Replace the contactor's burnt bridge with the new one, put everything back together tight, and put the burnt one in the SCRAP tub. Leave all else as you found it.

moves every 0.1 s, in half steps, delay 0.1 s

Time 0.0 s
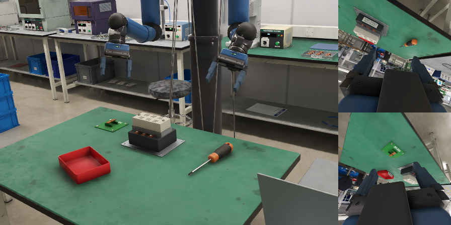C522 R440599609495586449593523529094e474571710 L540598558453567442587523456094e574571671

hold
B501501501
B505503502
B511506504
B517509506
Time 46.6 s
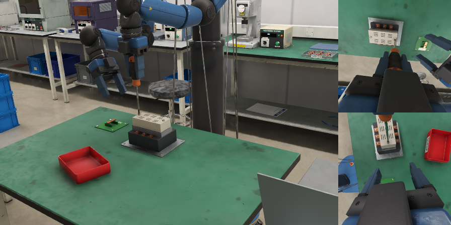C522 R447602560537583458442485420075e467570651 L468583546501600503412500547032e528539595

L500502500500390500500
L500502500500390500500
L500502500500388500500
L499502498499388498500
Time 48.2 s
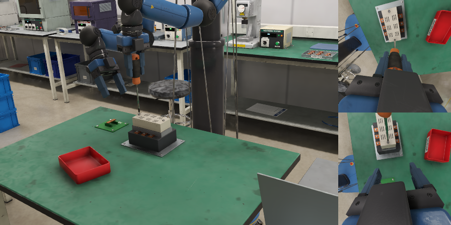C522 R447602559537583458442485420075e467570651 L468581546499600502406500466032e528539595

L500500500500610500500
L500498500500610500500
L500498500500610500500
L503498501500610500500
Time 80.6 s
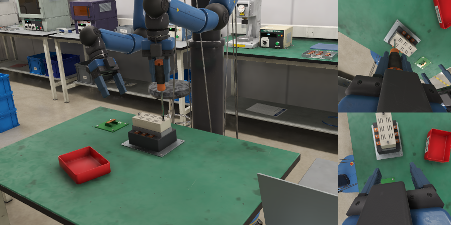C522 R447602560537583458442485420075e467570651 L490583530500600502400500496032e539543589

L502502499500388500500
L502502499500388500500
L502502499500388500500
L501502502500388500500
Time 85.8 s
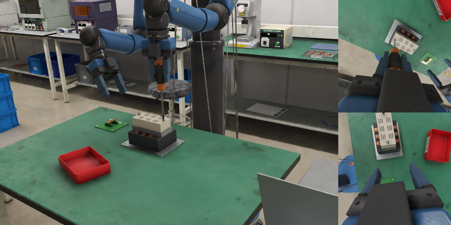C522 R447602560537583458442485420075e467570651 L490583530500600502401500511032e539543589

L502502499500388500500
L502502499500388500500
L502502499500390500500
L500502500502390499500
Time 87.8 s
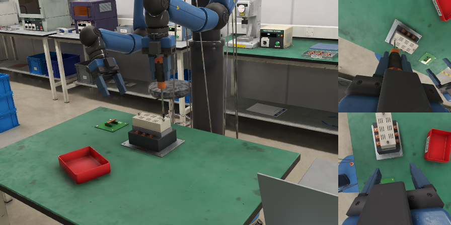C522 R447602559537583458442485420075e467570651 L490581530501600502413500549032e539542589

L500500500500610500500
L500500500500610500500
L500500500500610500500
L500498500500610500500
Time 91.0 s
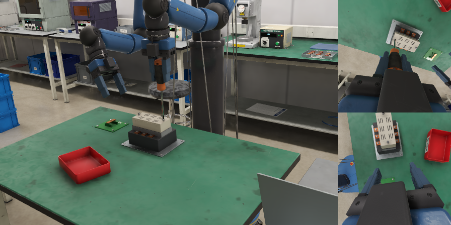C522 R447602560537583458442485420075e467570651 L490583530501600502403500525031e539543589

L500502500498390501500
L499502498501390502500
L499502498501388502500
L499502498500390500500
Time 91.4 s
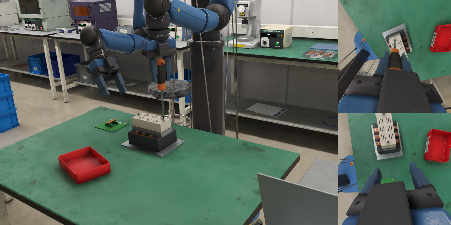C522 R447602560537583458442485420075e467570651 L490583530498600502417500444031e540543589

L499502498500390500500
L500502500500390500500
L502500499498400501500
L502494499498452501500
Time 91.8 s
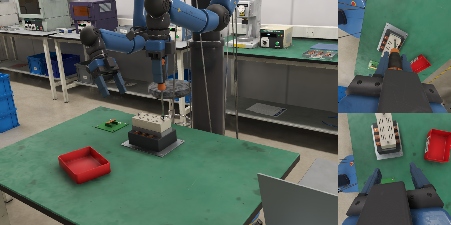C522 R447602559537583458442485420075e467570651 L489583530498600500474500403031e540544590

L502488499500512500500
L500488500500562500500
L500494500500596500500
L501498502500608500500
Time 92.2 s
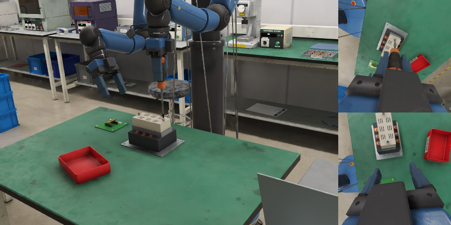C522 R447602559537583458442485420075e467570651 L490581530498600501447500415031e540543589

L501498502500610500500
L500498500500610500500
L500498500500610500500
L501500502498610501500
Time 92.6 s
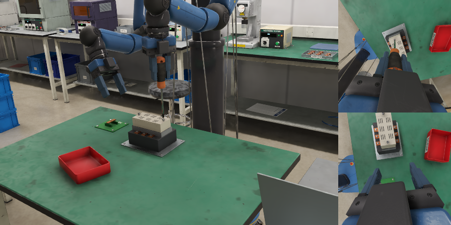C522 R447602559537583458442485420075e467570651 L490581530499600502402500482031e539543589

L501500502498610501500
L500498500500610500500
L500498500499610498500
L500498500499610498500
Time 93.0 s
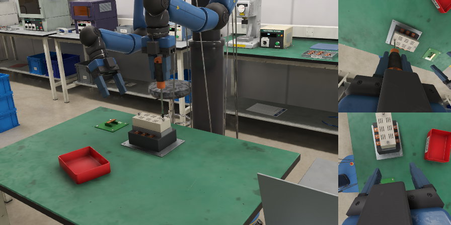C522 R447602559537583458442485420075e467570651 L490581530500600502415499552031e539543589

L501500502500610500500
L500498500500610500500
L502500499500610500500
L500498500500610500500
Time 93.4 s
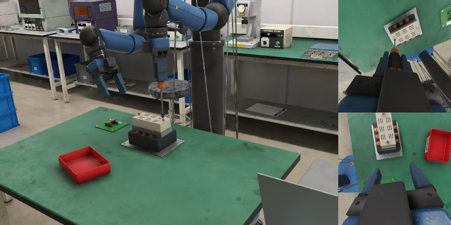C522 R447602559537583458442485420075e467570651 L490581530502600500492500600031e539542589

L501498502500602500500
L500498500498564501500
L500500500498524501500
hold
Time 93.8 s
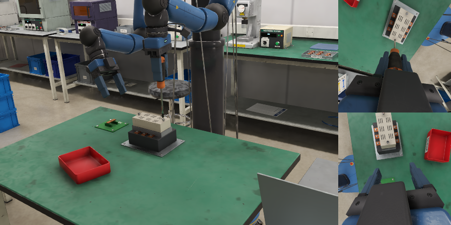C522 R447602559537583458442485420075e467570651 L490581530501600499541500591031e539543590

hold
L501498502501546497500
L501498502501592497500
L500498500500608500500
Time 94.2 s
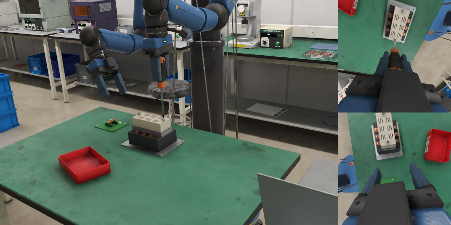C522 R447602559537583458442485420075e467570651 L490581530502600499569499572031e539543590

L500500500500610500500
L500500500500610500500
L500500500500602500500
L501506502500562500500
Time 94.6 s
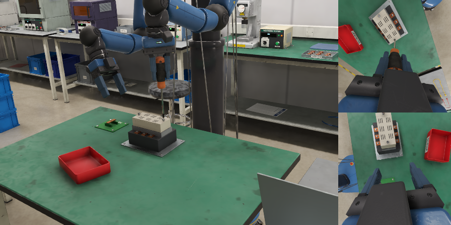C522 R447602559537583458442485420075e467570651 L490581530501600498600499509031e539544590

L501512502500514500500
L500510500500460500500
L503504501500418500500
L503502501500400500500
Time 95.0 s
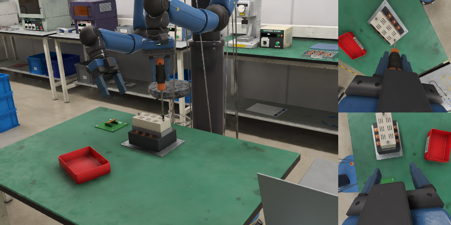C522 R447602560537583458442485420075e467570651 L490583530500600498598500522032e539544591

L503502501502396499500
L500502500502396499500
L501502502499398498500
L501502502499396498500
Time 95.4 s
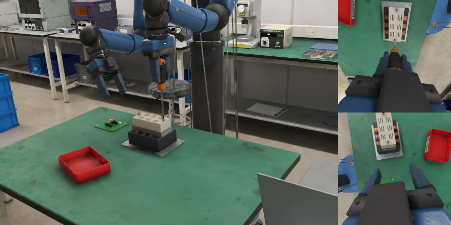C522 R447602559537583458442485420075e467570651 L490583530502600499554500584032e539543590

L501502502500396500500
L502502499500396500500
L502502499502396499500
L500502500502396499500
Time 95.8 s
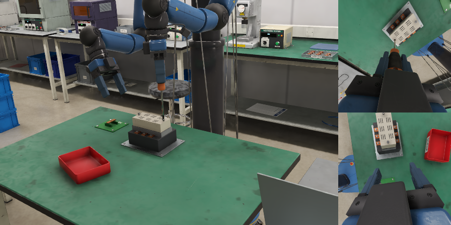C522 R447602560537583458442485420075e467570651 L490583530502600501478500598032e539543589

L501502502499398498500
L501502502499398498500
L500502500500396500500
L502502499500396500500
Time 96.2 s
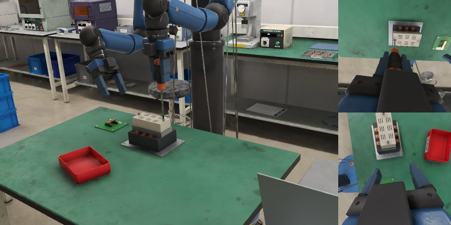C522 R447602560537583458442485420075e467570651 L490583530501600502421500562031e539543589

L502502499500396500500
L502502499502396499500
L500502500501396497500
L500502500499396498500
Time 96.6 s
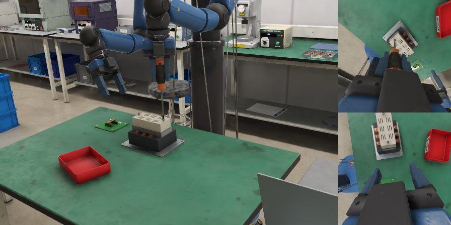C522 R447602559537583458442485420075e467570651 L490582530499600502402500478031e539543589

L503502501499396498500
L503502501500396500500
L502502499500398500500
L502502499502398499500
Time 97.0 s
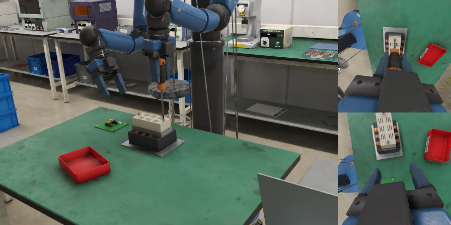C522 R447602560537583458442485420075e467570651 L490582530498600501446499416031e540544590

L502502499502396499500
L502502499499396498500
L501502502499396498500
L503502501500396500500
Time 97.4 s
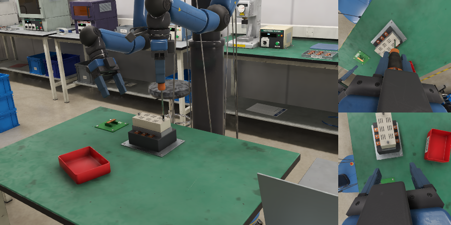C522 R447602559537583458442485420075e467570651 L490582530498600499512500401031e540544590

L502500499500404500500
L502494499502440499500
L500488500
L500488500
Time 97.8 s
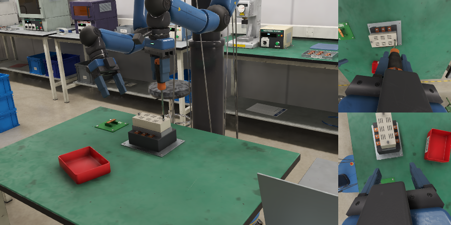C522 R447602559537583458442485420075e467570651 L490582530498600499563500422032e540544590

hold
hold
hold
hold
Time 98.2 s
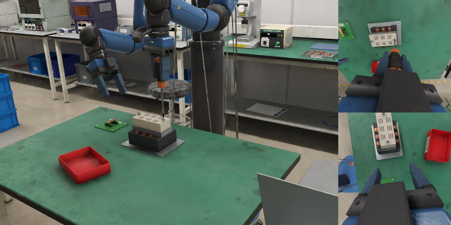C522 R447602559537583458442485420075e467570651 L490581530499600499563500422032e540544590

R523506485506500501500 L514478496497500502500
R549514468511500502500 L529460490494500506500
R567518456514500503500 L559470480489502512500
R579520448517500503500 L585492473484502515500
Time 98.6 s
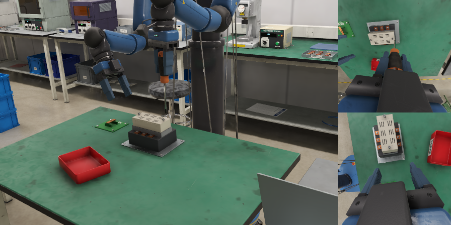C522 R456605553536586464442490419075e468569646 L496575528494600494562499422031e544547591

R583520448517500503500 L597502470482502517500
R577518450515502505500 L596502468480504518500
R559514462511502502500 L591502471482504517500
R541510475508500502500 L583500474484502515500
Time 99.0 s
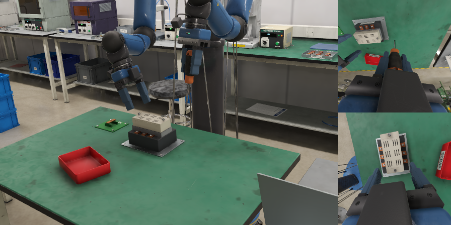C522 R471609544533591474442497419075e469567638 L515576522482597482561497421031e556555595

R518506488504500499500 L565500479486502512500
R505500497 L545500485488502508500
L522498493
L507498500
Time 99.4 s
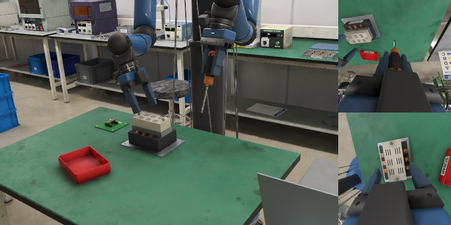C522 R475610541533591476442500419075e470565633 L528576517474593473560494420031e566560599

L500498500
hold
R500500500
hold
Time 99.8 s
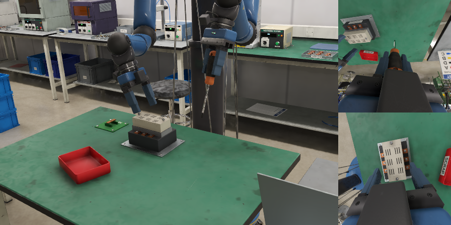C522 R475610541533591476442500419075e470565633 L528576517474593473560494420031e567560599

R505512497
R512536490
R516550487
R517546489
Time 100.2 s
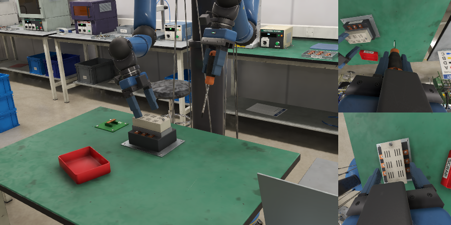C522 R477617539533591476442500419075e471565632 L528576517474593473560494420031e567560599

R512532492
R507518496
hold
R501500502
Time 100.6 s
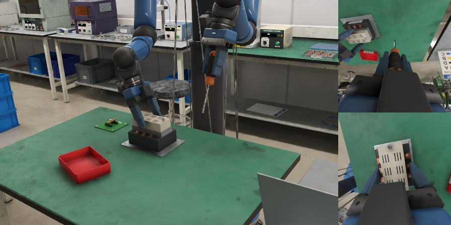C522 R479622538533591476442500419075e471564631 L528576517474593473560494420031e567560599

R501498502500500500468
hold
hold
R500500500
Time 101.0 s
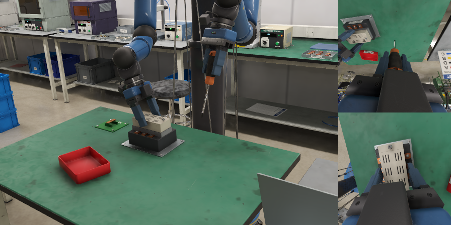C522 R479621538533591476442500419059e471564631 L528576517474593473560494420031e567560599

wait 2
R500498500
R500490500
R500480500
R500484500
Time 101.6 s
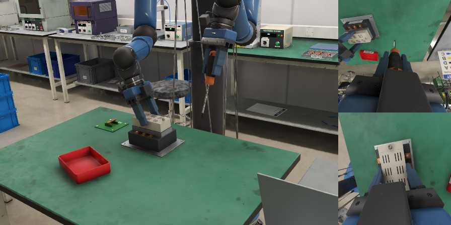C522 R479620538533591476442500419055e471564631 L528576517474593473560494420031e567560599

hold
hold
R498466501
R491440504
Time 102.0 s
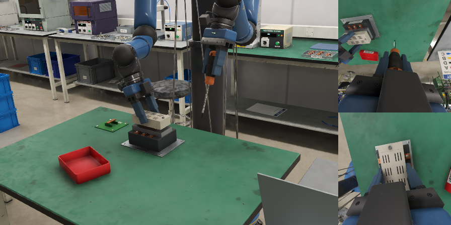C522 R479618538533591477442500419055e471564631 L528576517474593473560494420031e567560599

R457454511
R421482518
R402502521500502500500
R394514521
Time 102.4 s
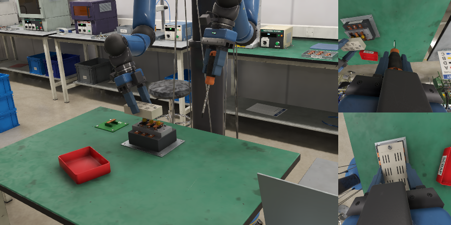C522 R470610540533591476442500419055e468564632 L528576517474593473560494420031e567560599

R394520521
R397522522
R404536522
R413552521
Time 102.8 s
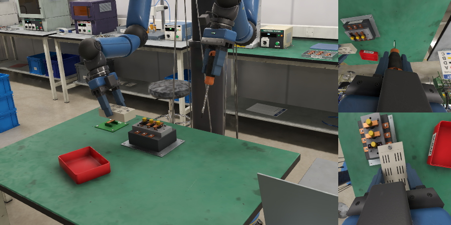C522 R444615545533591476441500419055e459563631 L528576517474593473560494420031e567560599

R433570515
R456582510
R479572504
R494554502
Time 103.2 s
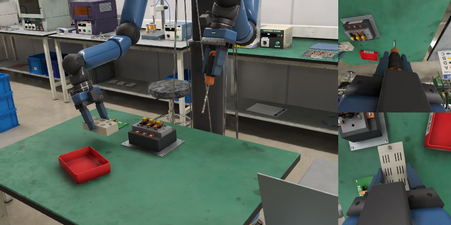C522 R431632548533591476441500419055e453560628 L528576517474593473560494420031e567560599

R500530500
R501512502499500503512
hold
R500500500500500500500
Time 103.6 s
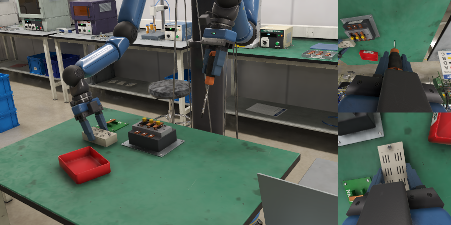C522 R431638548532592476441499419056e452559627 L528576517474593473560494420031e567560599

hold
R500500500
hold
hold
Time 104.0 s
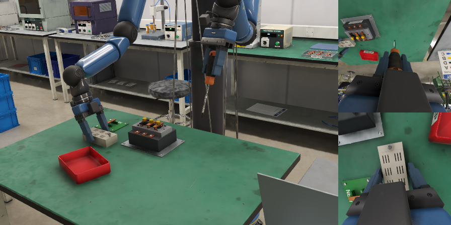C522 R431638548532591476441500419067e452559627 L528576517474593473560494420031e567560599

hold
hold
R501470502
R504442499501500502462
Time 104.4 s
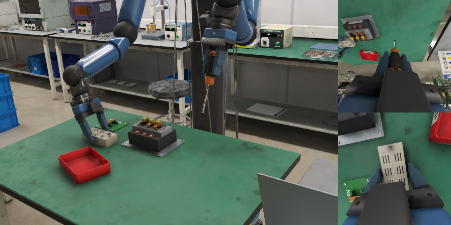C522 R431637548532592476441500419067e453560628 L528576517474593473560494420031e567560599

R531436496504500507500
R562444493510500512500
R580456491514500517500
R591466489515500519500
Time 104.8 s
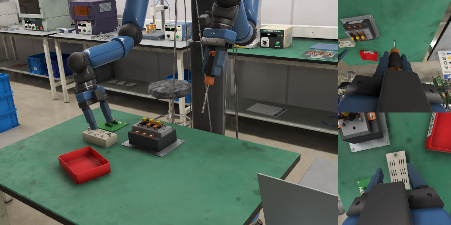C522 R440624547526595481441499419049e461563630 L528576517474593473560494420031e567560599

R595472488516500521500
R592472487516500521500
R588472488515500519500
R583474488514498517500
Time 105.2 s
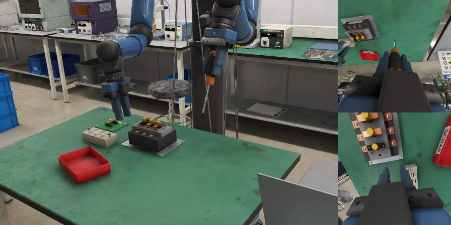C522 R460618544510599492441499419029e470562627 L528576517474593473560494420031e567560599

R567478492512498514500
R547484495508500509500
R525492498505500504500
hold
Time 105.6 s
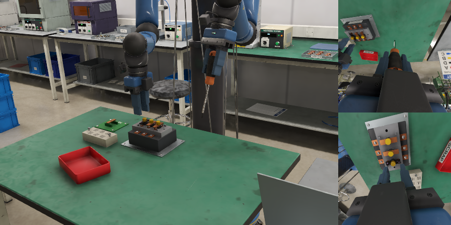C522 R473613543500600500442500419029e475560622 L528576517474593473560494420031e567560599

R498500501500500500500
hold
R500502500
R500514500
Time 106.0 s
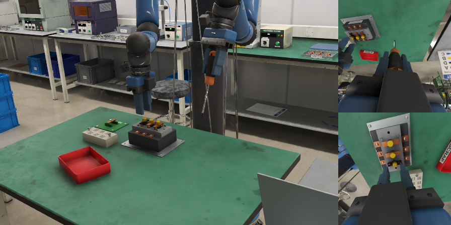C522 R473614543500600500441500419029e475560622 L528576517474593473560494420031e567560599

R499528498
R497532499
R498526501
R500516500
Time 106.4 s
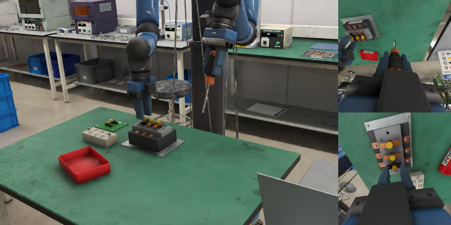C522 R473619542500600500442500419029e475560622 L528576517474593473560494420031e567560599

R500508500
hold
hold
R500500500500500500470
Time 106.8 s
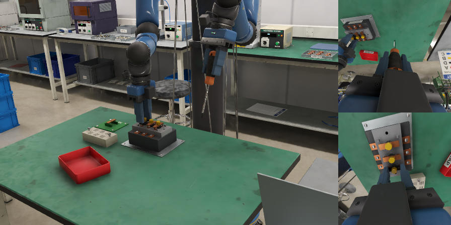C522 R473621542500600500442500419029e475560622 L528576517474593473560494420031e567560599

hold
hold
hold
R501498502
hold
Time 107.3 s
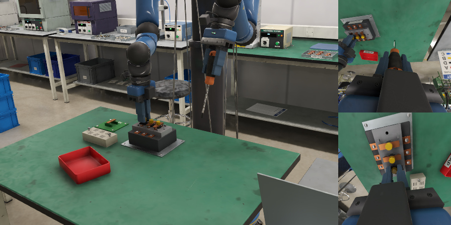C522 R473621543500600500442500419013e475560622 L528576517474593473560494420031e567560599

hold
hold
R497468499
R493446504
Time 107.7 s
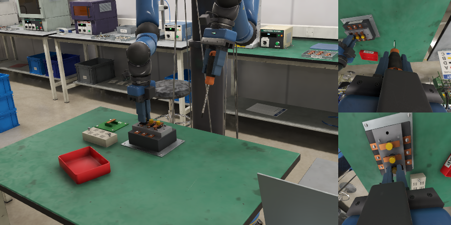C522 R473621543500600500442500419013e475560622 L528576517474593473560494420031e567560599

R473470525
R450520547500500500500
R437550558
R436564556
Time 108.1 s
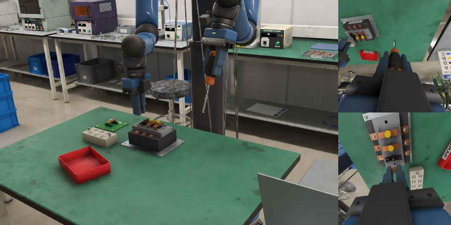C522 R467617547500600500442500419013e473563627 L528576517474593473560494420031e567560599

R447574547
R459578536
R477568523
R492552510
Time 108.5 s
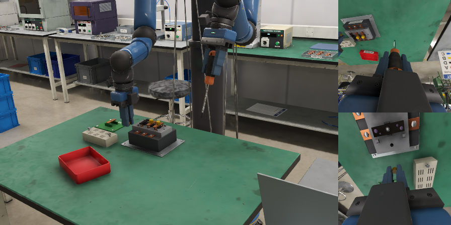C522 R455633557500600500442500419013e470566636 L528576517474593473560494420031e567560599

R500530500
R502512499498500501512
R500502500
hold
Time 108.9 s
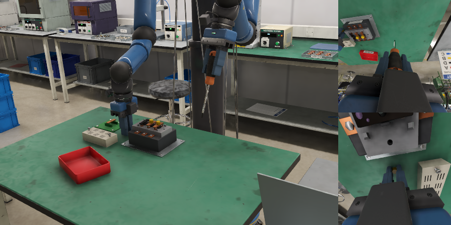C522 R454641559500600499442499419013e470566636 L528576517474593473560494420031e567560599

hold
hold
hold
R502476499
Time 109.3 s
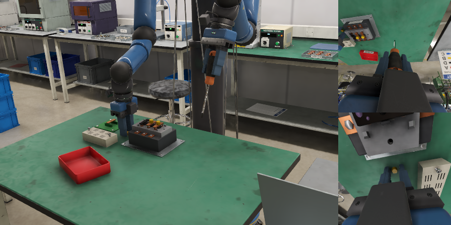C522 R454640559500600499442499419025e470566636 L528576517474593473560494420031e567560599

R503450498
R513432491
R527428480502500499532
R542434465
